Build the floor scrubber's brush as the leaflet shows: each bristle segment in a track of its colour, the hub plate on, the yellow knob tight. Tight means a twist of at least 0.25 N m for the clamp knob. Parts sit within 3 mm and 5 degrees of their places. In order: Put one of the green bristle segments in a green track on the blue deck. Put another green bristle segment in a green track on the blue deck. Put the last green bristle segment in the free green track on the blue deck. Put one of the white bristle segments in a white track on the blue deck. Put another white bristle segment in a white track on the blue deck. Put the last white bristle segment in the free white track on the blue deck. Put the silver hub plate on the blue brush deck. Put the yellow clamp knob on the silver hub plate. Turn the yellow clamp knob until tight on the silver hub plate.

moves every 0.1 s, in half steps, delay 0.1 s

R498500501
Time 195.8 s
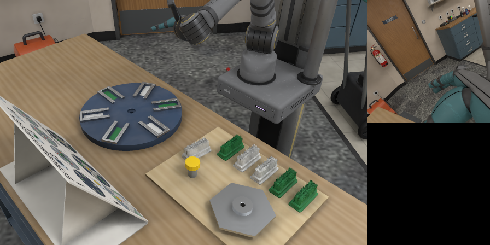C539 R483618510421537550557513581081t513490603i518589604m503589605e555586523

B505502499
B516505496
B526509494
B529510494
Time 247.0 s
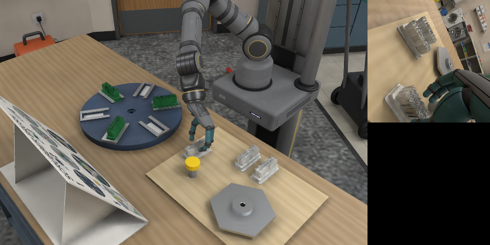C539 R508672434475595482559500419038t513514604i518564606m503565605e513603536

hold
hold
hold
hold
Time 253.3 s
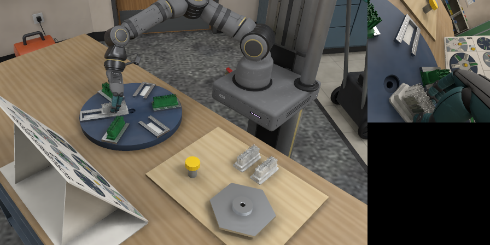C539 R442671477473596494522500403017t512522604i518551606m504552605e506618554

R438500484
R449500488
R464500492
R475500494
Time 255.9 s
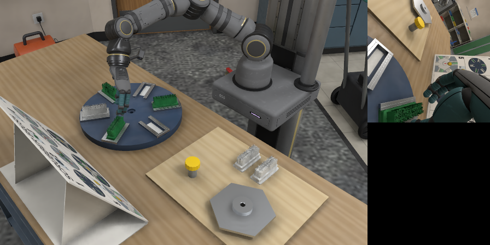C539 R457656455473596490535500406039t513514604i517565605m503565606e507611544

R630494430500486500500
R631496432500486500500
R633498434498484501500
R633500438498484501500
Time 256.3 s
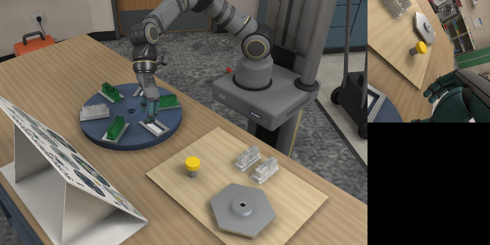C539 R477655444473595488542501409039t513514604i517565605m503565606e511605542

R633502441498484501500
R635502444500486500500
R637504446500486500500
R638506447500486500500
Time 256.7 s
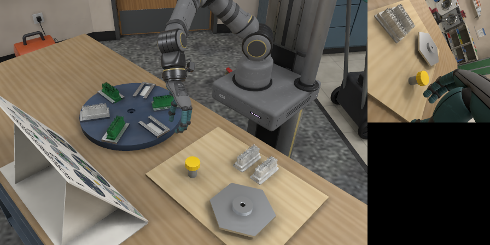C539 R496655436473595486548501412039t513514604i517565605m503565606e515601539

R637508450498484501500
R639510452498484501500
R638512454498484501500
R639512456498486501500
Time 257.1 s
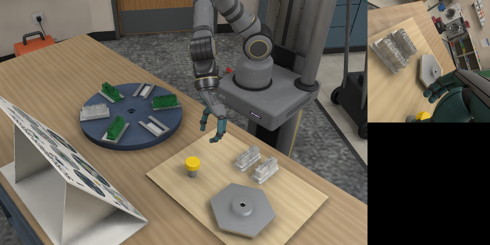C539 R520657427473595483556501417039t513514604i517565605m503565606e521595531

R639514459499486498500
R639514459499486498500
R634516462497486500500
R619514469498488501500
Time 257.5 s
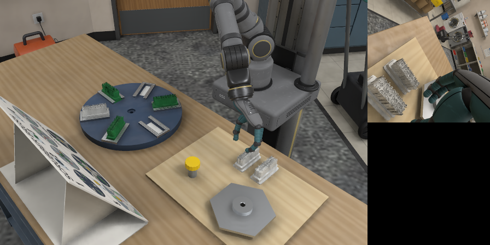C539 R542660420475595481562501422039t513514604i517565605m503565606e528592523

R599512476498490501500
R564508485
R532504493
hold
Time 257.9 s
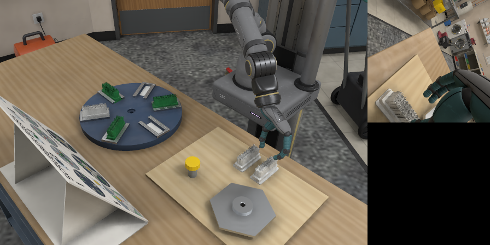C539 R555661417475595479565501424039t513514604i517565605m503565606e532590518

R503498500500498500500
hold
hold
R491516494500498500500
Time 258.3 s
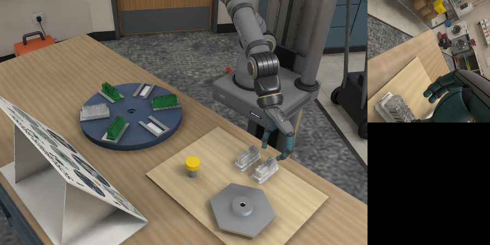C539 R556661417475595479566501425039t513514604i517565605m503565606e533590517

R483536490499496498500
R480554487499494498500
R483564490499494498500
R488558494499494498500
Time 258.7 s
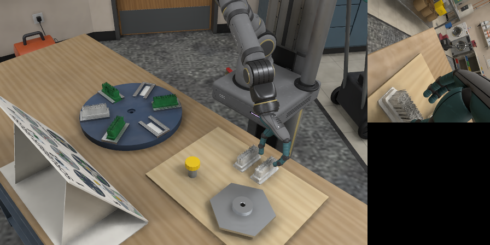C539 R554667415476595478567500426039t513514604i517565605m503565606e530593515

R493548498
R497530500500498500500
R498516501
hold
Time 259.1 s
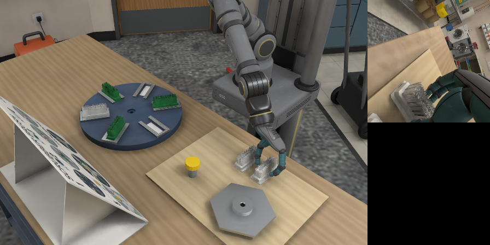C539 R553674415477595478569500427039t513514604i517565605m503565606e528596512

hold
R498500501
hold
Rt500503500i500497500m500496500
Rt500505500i500495500m500494500
Rt500505500i500495500m500494500
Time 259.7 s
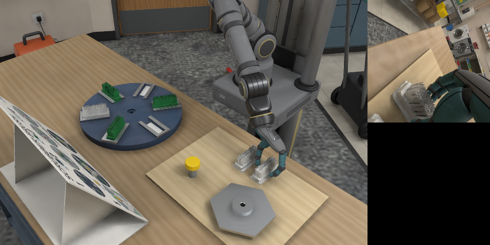C539 R553675415477595478569500427036t513515604i517563605m503563606e528596512

Rt500504500i500495500m500494500
Rt500504500i500495500m500494500
Ri500494500m500494500
Rt500504500i500494500m500494499
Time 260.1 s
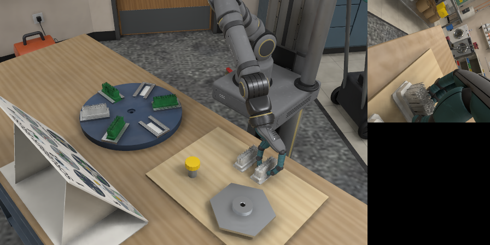C539 R553675415477595478569500427022t513520604i517556606m503554606e528596512

Rt500499500i500494500m500499499
hold
Rt501515496i500491497m500494498
Rt503531489i499483493m500489496
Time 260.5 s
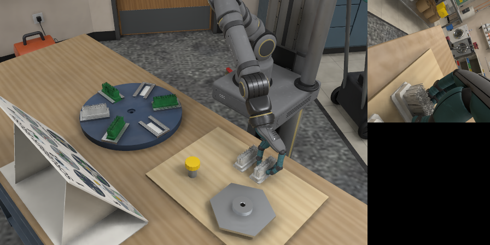C539 R553675415477595478569500427020t513520604i518551606m503552605e528596512

Rt505540481i499477488m501486494
Rt505538482
Rt505538481i500475488m501486494
hold
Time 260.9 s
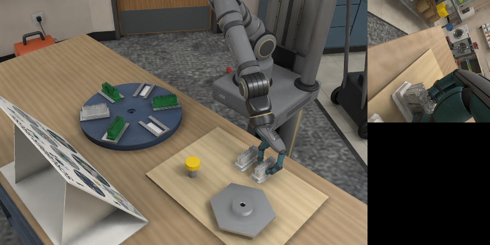C539 R553675415477595478569500427017t513522604i517551605m504551605e528596512

R498494501
R498468501500498500500
R494436502e491496524
R474410509500492500500e475500541
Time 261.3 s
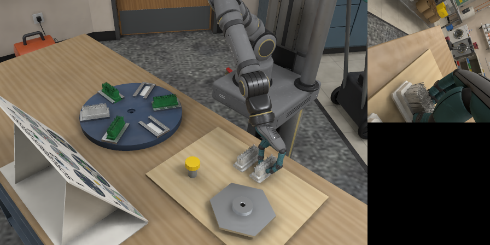C539 R553671415477595478569500428017t513523604i517552606m504552605e527596513

R446402521500490500500t504537481i500475487m500485492e461508554
R412420536500486500500
R387444549500484500500
R371466558500484500500
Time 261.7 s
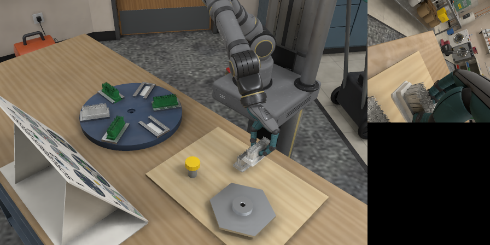C539 R542658419478595476574500432016t513522604i517551605m505551605e520598522

R363478564500482500500
R363484570500482500500
R365486573502484499500
R367488576502484499500
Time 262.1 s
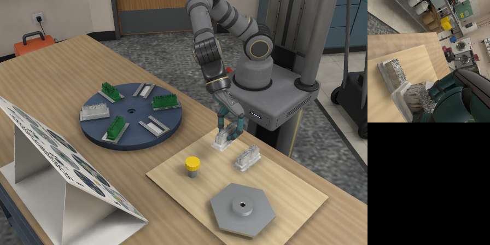C539 R521655429480594474580500440017t513522604i517551605m505551605e511605533

R370490580502484499500
R371494584500484500500
R373496587500484500500
R377498592500484500500
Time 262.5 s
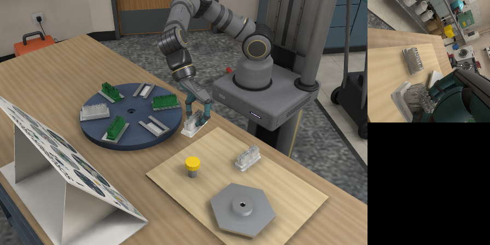C539 R501653442483595472584500447017t513522604i517551605m505551605e507612541

R379500595500482500500
R382502600502482499500
R384504602502484499500e484538519
R389506605502484499500e485538514
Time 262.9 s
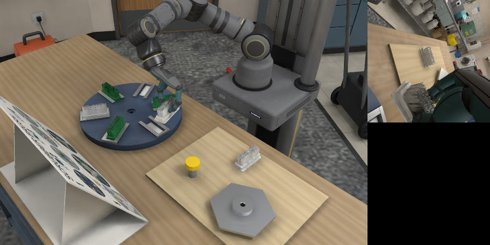C539 R485653455485594471589500454017t513522604i517551605m505551605e505616546

R391508608500484500500
R395510610501484502500
R400516610501484502500
R414542599503484500500
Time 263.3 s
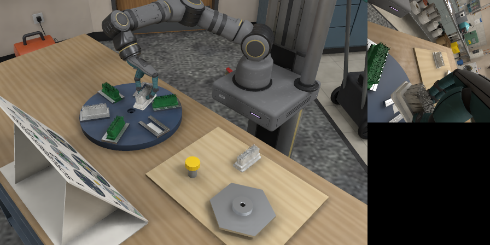C539 R468654472488594469592499461017t513522604i517551605m505551605e503621548

R431570581503484500500
R453586555503486500500
R476584531501488502500
R490560513
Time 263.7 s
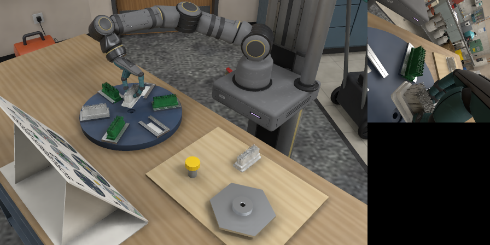C539 R457664484490595469595500469017t513522604i517551605m505551605e501627547

hold
hold
hold
hold
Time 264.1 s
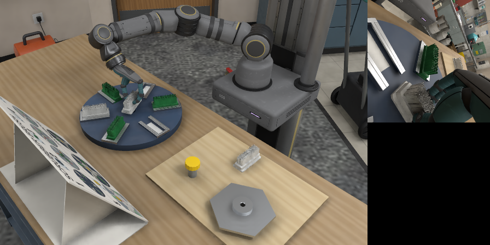C539 R456670485490595469596500471017t513522604i517551605m505551605e500630547

hold
R506504501500496500500
R510510503499494498500
R510510507
R507508510500496500500
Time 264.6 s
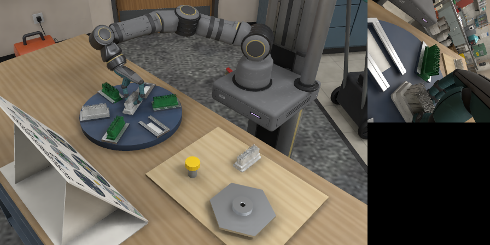C539 R457671485491594468596500473017t513522604i517551605m505551605e500630548

R506504515
R506502518
R506500518
R506500518
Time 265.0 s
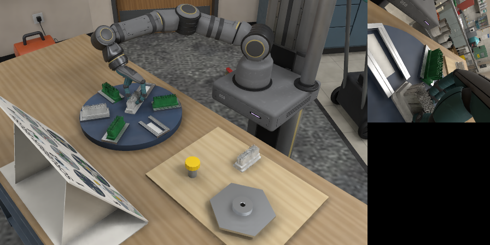C539 R458671487491594468597500474016t513522604i517551605m505551605e500630550

hold
Ri499476488m499484492
R500500503
hold
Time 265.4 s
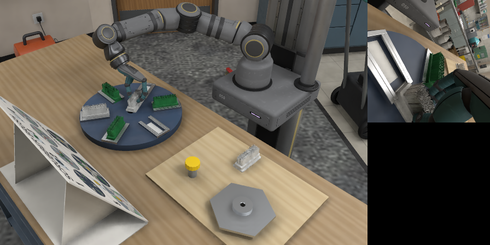C539 R459671489491594468597500474016t513522604i518551605m504551605e501630552

Ri498477489m500485493
hold
R501500502e499508506
R503500510i499476488m503487494
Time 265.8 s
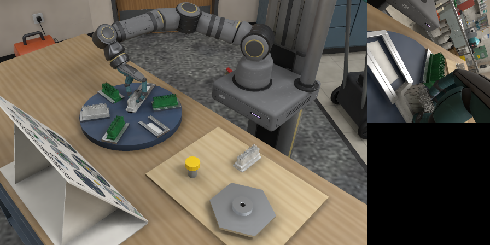C539 R459671489491595468597500474016t513522604i517551605m500551605e501630552

R508500524
R514500542
R517500557m502486493
R522500566
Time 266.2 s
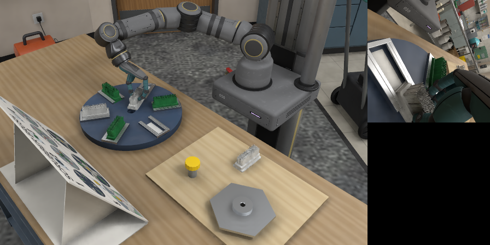C539 R460671493491594468597500474016t513522604i518551605m502551605e502630555

R521500569
R518500561
R515500551499500498500
R512500536
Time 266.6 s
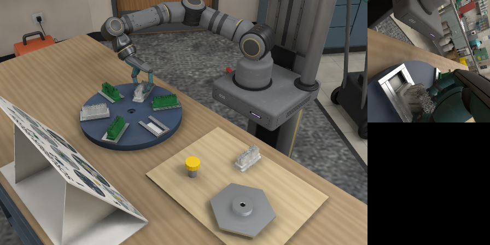C539 R463671505491594468597500474016t513522604i518551605m501551605e506629566

R508500524
hold
R502500506
Rt503538481
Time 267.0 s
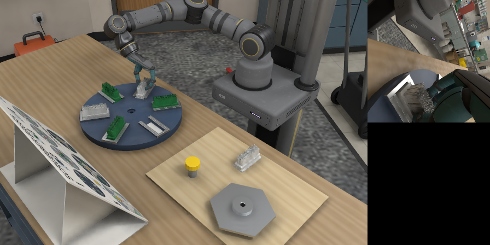C539 R465671508492594468597500474016t513522604i518551605m501551605e508629569

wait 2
Rt501521493i499488495m502492496
R500498500t501500500i500499500m500499500
R499496498t500499500i500501500m500501500
R499494498t500499500i500501500m499501500
